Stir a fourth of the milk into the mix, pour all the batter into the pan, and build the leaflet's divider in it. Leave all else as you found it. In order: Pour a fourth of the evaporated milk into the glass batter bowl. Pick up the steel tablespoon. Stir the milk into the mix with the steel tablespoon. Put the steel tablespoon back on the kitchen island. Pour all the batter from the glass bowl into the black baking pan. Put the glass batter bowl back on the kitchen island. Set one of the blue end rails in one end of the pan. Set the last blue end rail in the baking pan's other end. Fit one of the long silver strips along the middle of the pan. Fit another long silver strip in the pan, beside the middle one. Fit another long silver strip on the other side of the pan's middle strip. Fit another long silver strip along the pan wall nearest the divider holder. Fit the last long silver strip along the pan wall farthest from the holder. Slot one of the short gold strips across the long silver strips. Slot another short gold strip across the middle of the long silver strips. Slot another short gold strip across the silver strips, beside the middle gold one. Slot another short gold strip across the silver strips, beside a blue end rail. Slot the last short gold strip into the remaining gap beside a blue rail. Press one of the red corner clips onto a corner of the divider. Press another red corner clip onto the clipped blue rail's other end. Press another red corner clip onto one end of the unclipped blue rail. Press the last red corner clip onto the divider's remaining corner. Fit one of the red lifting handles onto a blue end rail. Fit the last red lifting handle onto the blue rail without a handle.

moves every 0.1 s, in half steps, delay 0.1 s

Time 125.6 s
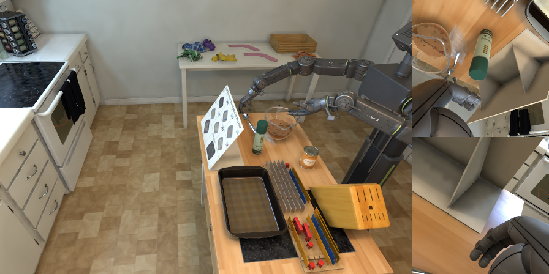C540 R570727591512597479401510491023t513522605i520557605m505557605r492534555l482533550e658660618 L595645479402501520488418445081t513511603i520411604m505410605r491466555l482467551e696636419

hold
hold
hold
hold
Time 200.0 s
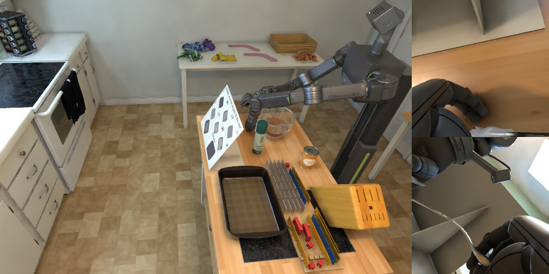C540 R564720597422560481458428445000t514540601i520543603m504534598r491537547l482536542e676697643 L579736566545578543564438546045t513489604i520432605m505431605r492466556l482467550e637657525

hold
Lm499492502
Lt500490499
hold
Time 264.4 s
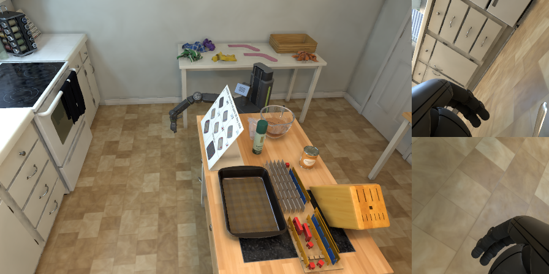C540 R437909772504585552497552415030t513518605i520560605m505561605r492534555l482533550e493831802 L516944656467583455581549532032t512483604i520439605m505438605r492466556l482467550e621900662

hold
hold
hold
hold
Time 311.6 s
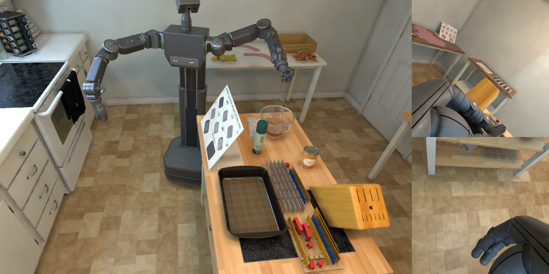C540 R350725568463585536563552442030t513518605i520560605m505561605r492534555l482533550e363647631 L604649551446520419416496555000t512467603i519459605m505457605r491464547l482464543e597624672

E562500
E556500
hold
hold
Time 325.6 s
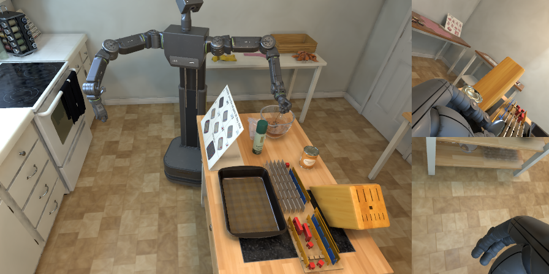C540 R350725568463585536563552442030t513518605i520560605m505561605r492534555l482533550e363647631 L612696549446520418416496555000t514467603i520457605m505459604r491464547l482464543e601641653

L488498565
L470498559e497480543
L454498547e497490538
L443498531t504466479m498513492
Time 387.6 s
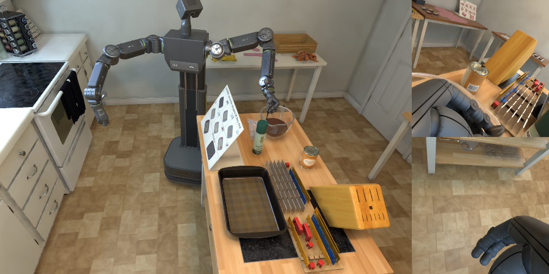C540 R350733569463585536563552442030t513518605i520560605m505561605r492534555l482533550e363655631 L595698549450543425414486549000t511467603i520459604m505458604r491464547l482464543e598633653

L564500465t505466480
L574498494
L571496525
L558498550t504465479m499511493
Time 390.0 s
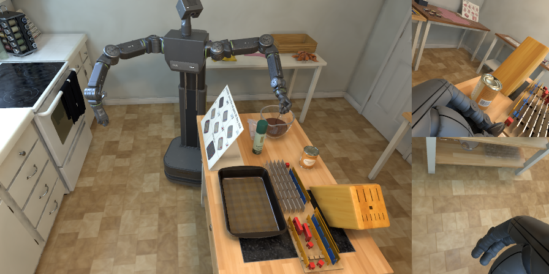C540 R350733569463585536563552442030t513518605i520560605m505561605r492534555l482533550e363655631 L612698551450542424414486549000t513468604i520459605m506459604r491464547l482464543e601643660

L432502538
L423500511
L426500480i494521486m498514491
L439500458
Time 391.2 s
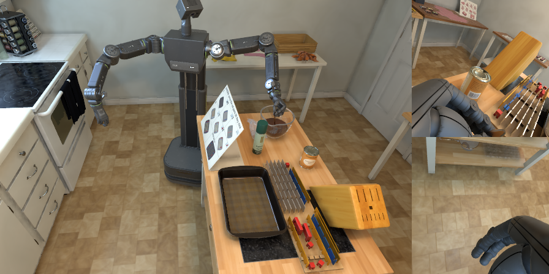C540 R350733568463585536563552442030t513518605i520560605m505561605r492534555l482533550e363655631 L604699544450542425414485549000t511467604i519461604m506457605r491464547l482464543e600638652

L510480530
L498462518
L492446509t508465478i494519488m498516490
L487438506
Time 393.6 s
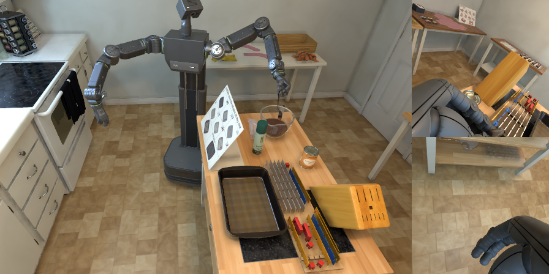C540 R350733568463585536563552442030t513518605i520560605m505561605r492534555l482533550e363655631 L604670550450542424414486549000t511467604i519461604m505457605r491464547l482464543e592619662

hold
L494456517t510465477i494519488m498517488
L490416531
L480396540509500501500
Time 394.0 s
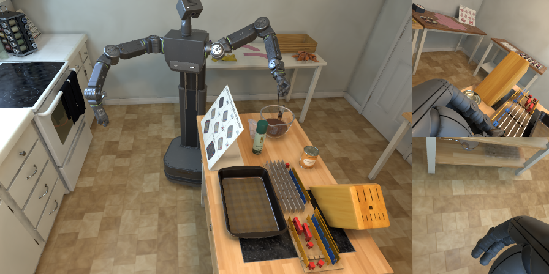C540 R350733568463585536563552442030t513518605i520560605m505561605r492534555l482533550e363655631 L603669550450542424414486549000t511467604i519461604m505457605r491464547l482464543e592618662

L470410538521500501500e447432528
L462444523531498503500e448434503
L460478511538498503500e457446483
L460502504543496503500e466456467
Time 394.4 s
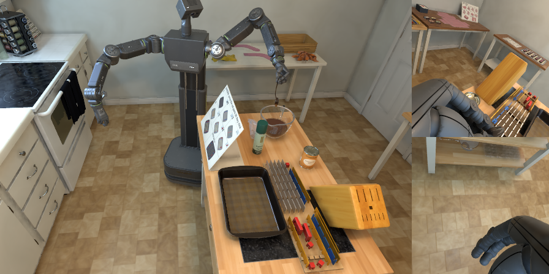C540 R350733569463585536563552442030t513518605i520560605m505561605r492534555l482533550e363655631 L599654556450549428414480547000t512467604i519460604m505457604r491464547l482464543e583606668

L460514501545498504500e474468463
L461516502545498504500e483478459
L461520502545498504500e490488456
L460520501545498504500e496496453
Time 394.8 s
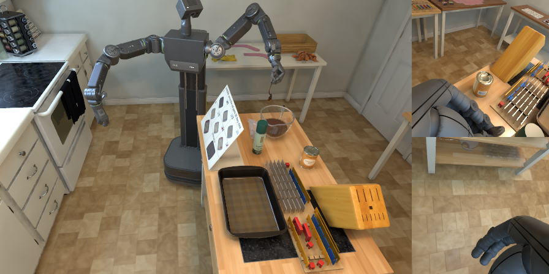C540 R350733568463585536563552442030t513518605i520560605m505561605r492534555l482533550e363655631 L592656557450565442414467538000t512467604i519460604m505457604r491464547l482464543e578600662

L459520498545496504500e501502449
L459520498545496504500e503506446
L461520499545498504500e504510441
L461522499545498504500e504514437
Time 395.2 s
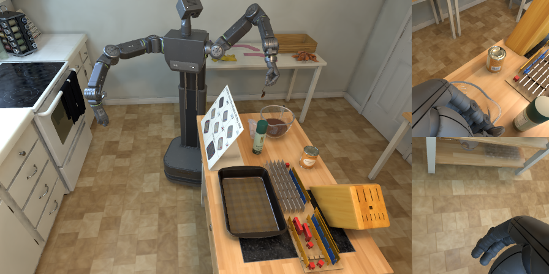C540 R350733568463585536563552442030t513518605i520560605m505561605r492534555l482533550e363655631 L585660557450577460414457526000t512467604i519460604m505457604r491464547l482464543e577599654

L461522499545498504500e504518432
L461522499545498504500e502520428
L461524499545496504500e494514423
L459530498545496504500e482510418
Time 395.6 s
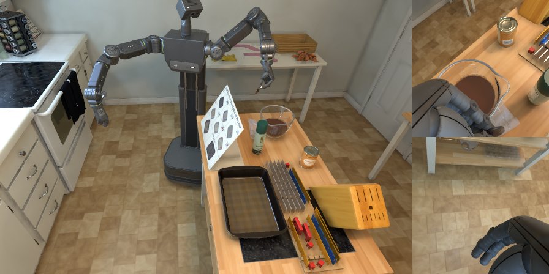C540 R350733568463585536563552442030t513518605i520560605m505561605r492534555l482533550e363655631 L578664557448584481414450512000t512467604i519460604m505457605r491464547l482464543e578602644

L458538500545496504500e473510415
L458554500545498504500e469516410
L459568498542498505500e469526410
L466592498533498504500e481536420
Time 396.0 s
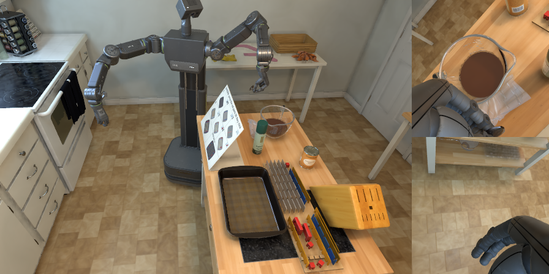C540 R350733568463585536563552442030t513518605i520560605m505561605r492534555l482533550e363655631 L571671557447585503415447496000t512467604i519460604m505457605r491464547l482464543e574603630

L474612500521498504500e498548435
L485624502
L491620504
L495584504
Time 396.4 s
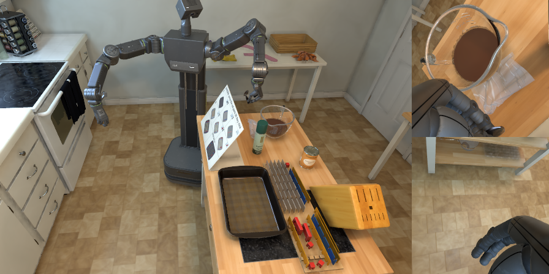C540 R350733568463585536563552442030t513518605i520560605m505561605r492534555l482533550e363655631 L566689556445582516416447486000t512467604i519460604m505457605r491464547l482464543e572610618

L498542503
hold
L500500504
hold
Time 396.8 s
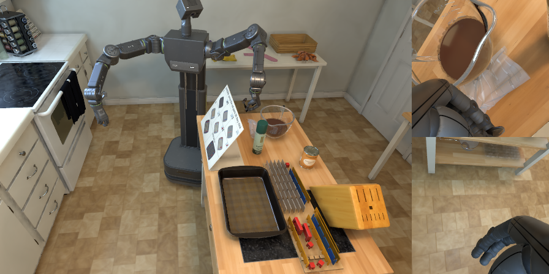C540 R350733568463585536563552442030t513518605i520560605m505561605r492534555l482533550e363655631 L566700556445582516417446486000t512467604i519460604m505457605r491464547l482464543e573615615

hold
hold
L499522502
L499546502
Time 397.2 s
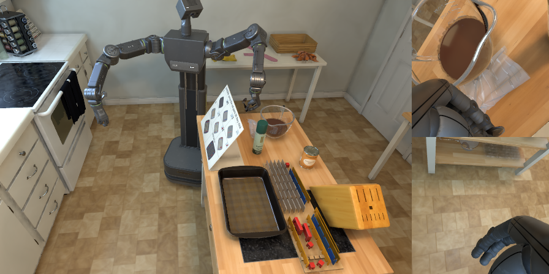C540 R350733568463585536563552442030t513518605i520560605m505561605r492534555l482533550e363655631 L566700557445582515417446486000t512467604i519460604m505457605r491464547l482464543e574615615

L501566503
L502570501
L503572502500500500500
L501570503
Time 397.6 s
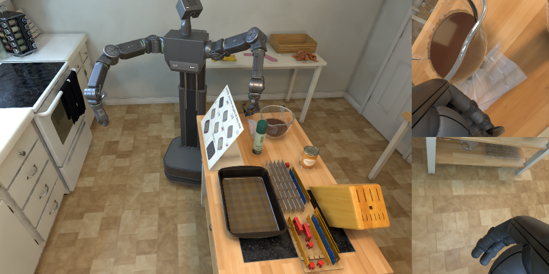C540 R350733568463585536563552442030t513518605i520560605m505561605r492534555l482533550e363655631 L566709557445582516417446486000t512467604i519460604m505457605r491464547l482464543e574619611

L500570504e491536466
L500566504
L501546503
Li494518488
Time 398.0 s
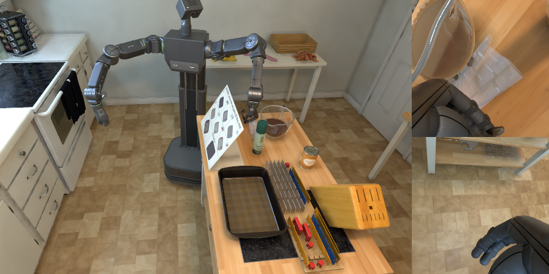C540 R350733568463585536563552442030t513518605i520560605m505561605r492534555l482533550e363655631 L566722557445582516417446486000t512467604i519460604m505457605r491464547l482464543e573625606

hold
hold
hold
hold
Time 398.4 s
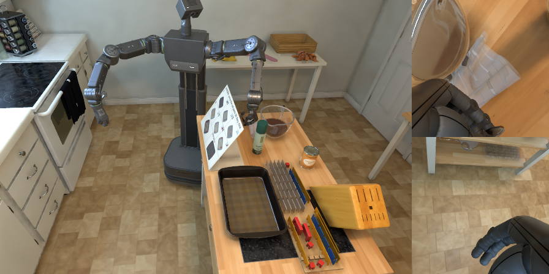C540 R350733568463585536563552442030t513518605i520560605m505561605r492534555l482533550e363655631 L566725557445582516417446486000t512467603i520460604m505457605r491464547l482464543e573627605

hold
hold
hold
hold
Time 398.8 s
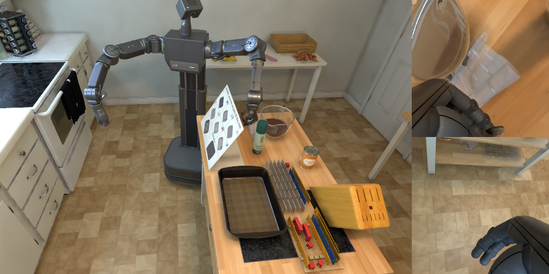C540 R350733568463585536563552442030t513518605i520560605m505561605r492534555l482533550e363655631 L566725556445582516417446486000t512467603i520460604m505457605r491464547l482464543e573627605

hold
hold
hold
L507518500501500498500
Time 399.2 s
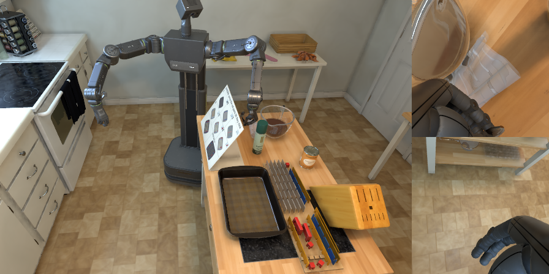C540 R350733568463585536563552442030t513518605i520560605m505561605r492534555l482533550e363655631 L566725557445582516417446486000t512467603i520460604m505457605r491464547l482464543e573627605

L514538497
L517548496
L514546497i494518489m498518488
L510540499t506462475i494519490m498519487
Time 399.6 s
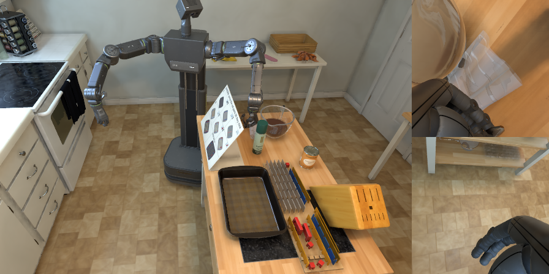C540 R350733568463585536563552442030t513518605i520560605m505561605r492534555l482533550e363655631 L567730556445582516416447486000t512467603i520460604m505457605r491464547l482464543e573631603

L508536503
L505522503
hold
L501502503
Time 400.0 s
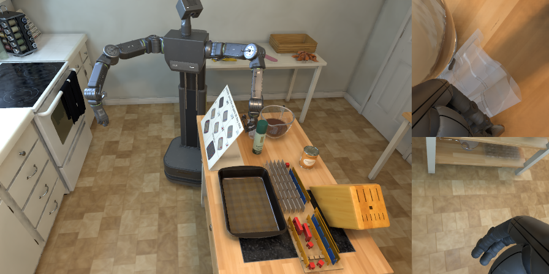C540 R350733568463585536563552442030t513518605i520560605m505561605r492534555l482533550e363655631 L569736555445582516416447486000t512466603i520459605m505457605r491464547l482464543e573635601

Li493521488m498520487
hold
hold
hold
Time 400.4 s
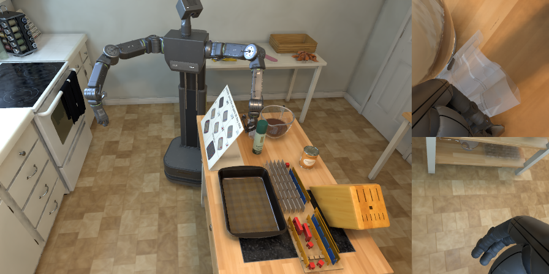C540 R350733568463585536563552442030t513518605i520560605m505561605r492534555l482533550e363655631 L569737556445582516416447486000t512466603i520459605m505457605r491464547l482464543e573636601

Lt506465479i494518490m498517489r500500501l500501500
Lt503481491i498506496m499506495r500501503l501502502
Lt501502500i500493500m500493500r500502507l501502505
Lt501509501i500487500m500488500r500501505l501502506
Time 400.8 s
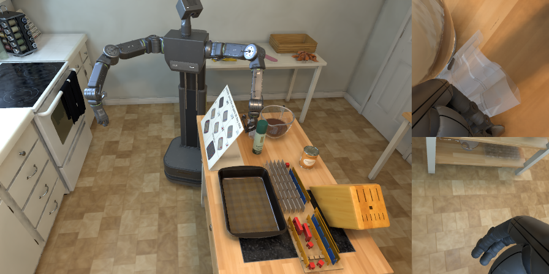C540 R350733568463585536563552442030t513518605i520560605m505561605r492534555l482533550e363655631 L569737556445582516416447486000t512467604i520459605m505457605r491464548l482465543e573636601

Lt500511501i500485500m501488500
Lt500511501i500489500m501491500r500500502l500500503
Lt500504500i500496500
Li500501500m500500501r500500502l500500501
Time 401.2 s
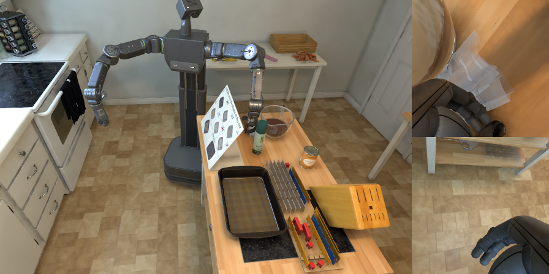C540 R350733568463585536563552442030t513518605i520560605m505561605r492534555l482533550e363655631 L569737555445582516416447486019t512476604i520444605m506444605r491466553l482467549e573636601

Lt500499500m500502500
Lr500500501
Lm500501500
hold
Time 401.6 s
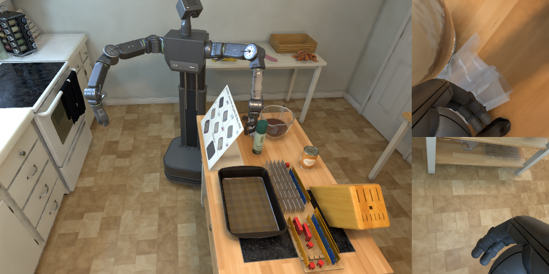C540 R350733568463585536563552442030t513518605i520560605m505561605r492534555l482533550e363655631 L569737556445582516416447486019t513477604i520445605m506445605r491466555l482467550e573636601

hold
hold
hold
hold
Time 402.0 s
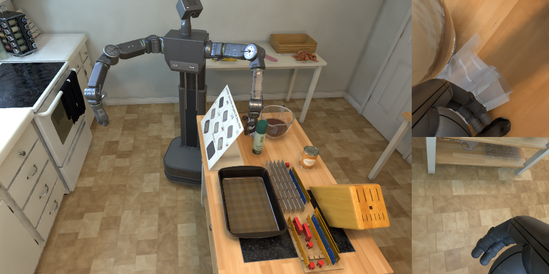C540 R350733568463585536563552442030t513518605i520560605m505561605r492534555l482533550e363655631 L569737556445582516416447486019t513476604i520445605m506445605r492466555l482467550e573636601

hold
hold
hold
hold
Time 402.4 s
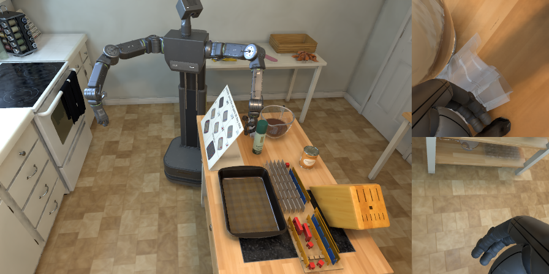C540 R350733568463585536563552442030t513518605i520560605m505561605r492534555l482533550e363655631 L569737556445582516416447486019t513476604i520445605m506445605r492466555l482467550e573636601

hold
hold
hold
hold
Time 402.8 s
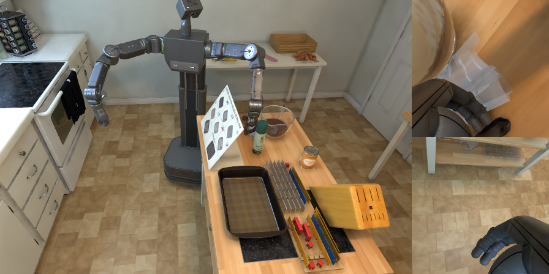C540 R350733568463585536563552442030t513518605i520560605m505561605r492534555l482533550e363655631 L569737556445582516416447486019t513476604i520445605m506445605r492466555l482467550e573636601

hold
hold
hold
hold
